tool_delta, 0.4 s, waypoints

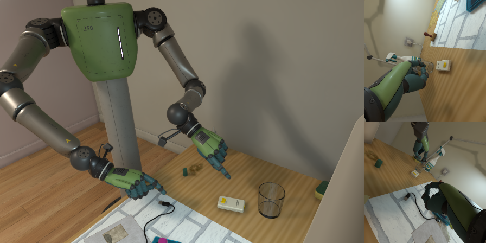R -150 578 595, 35 92 -15, 91 -38 -15, 0, tips 33 78 94, 29 109 122, 6 40 64, -10 37 59, -21 37 55. L 95 539 695, 51 85 8, -42 17 89, 0, tips 32 -77 95, 29 -110 121, 5 -40 65, -10 -37 59, -22 -38 55. Camera 1387, -3 47 88, 100 6 0

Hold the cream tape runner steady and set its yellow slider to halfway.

done
